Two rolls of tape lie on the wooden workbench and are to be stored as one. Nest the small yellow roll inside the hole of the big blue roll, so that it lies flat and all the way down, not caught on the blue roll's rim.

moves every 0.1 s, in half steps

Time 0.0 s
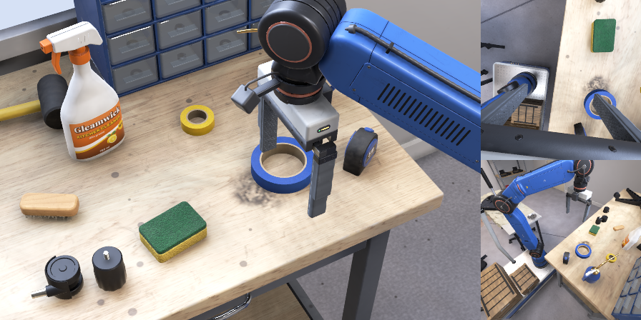C548 R518721438500600500454500589128

R502496499500500500460
R496500512500498500460
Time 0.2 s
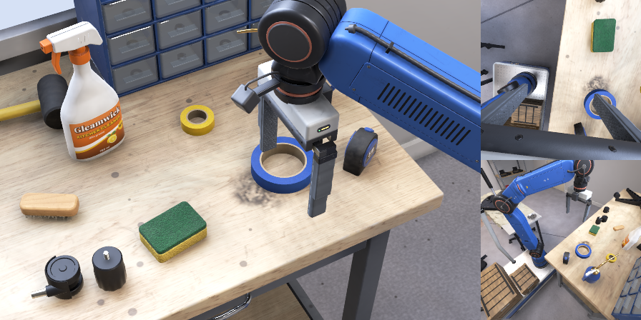C548 R518721438500600500454500589128

R485506535500496500460
R470514559500494500500
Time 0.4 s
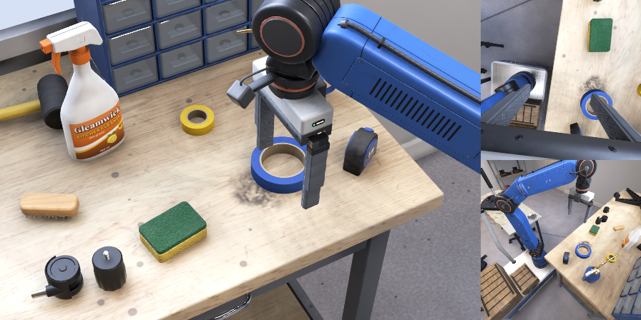C548 R516722443500600500452500588102

R459518578500494500460
R454520588500494500460
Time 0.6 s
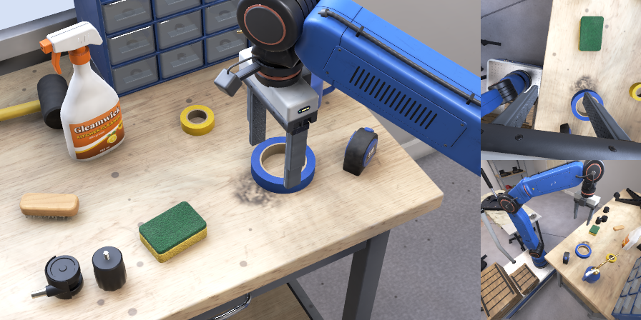C548 R512724449500600499451501587088

R454520592501494502460
R454520592503494501460
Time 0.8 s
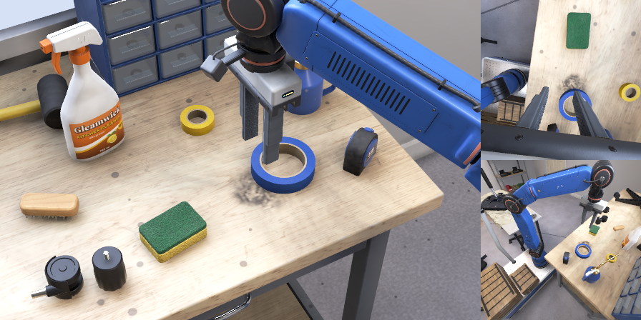C548 R507726459500600499449501586048

R454522592503494501500
R452522593502494499500
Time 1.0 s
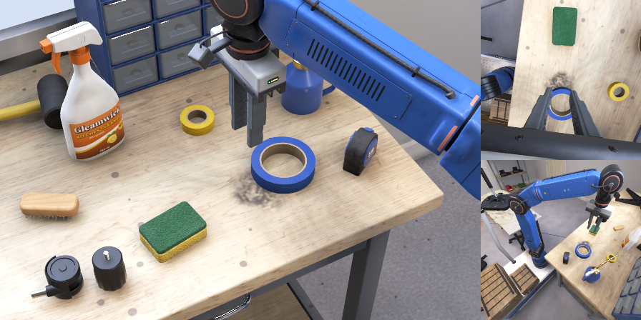C548 R501729471500600499447500585034

R452522593502494499500
R452522593503494501500
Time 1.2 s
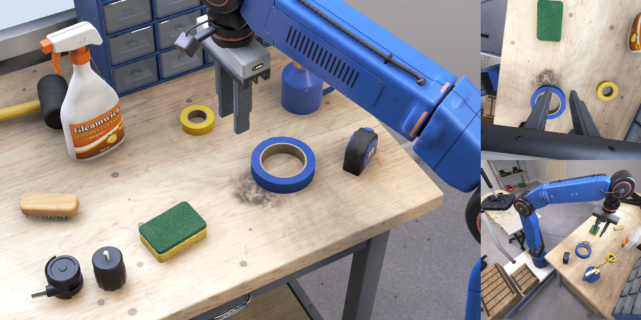C548 R496732480501600500445501583034

R452520593501494502500
R452522593501494502500
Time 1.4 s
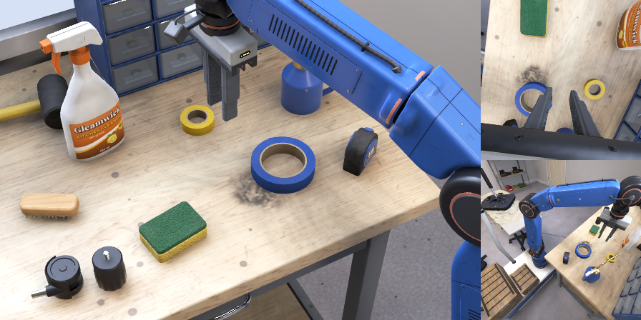C548 R491734490500600499443501582034

R452526593500494500500
R454532588502494499500
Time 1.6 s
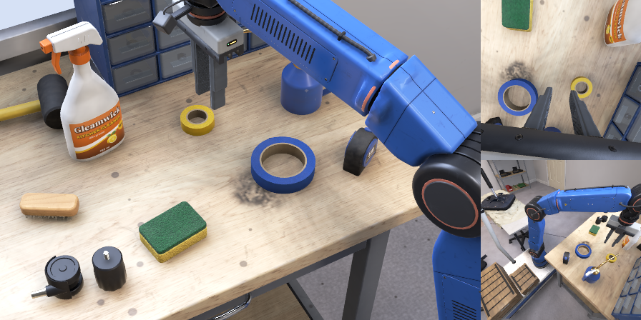C548 R486737500500600499441501581034

R455542585503494501500
R462554573
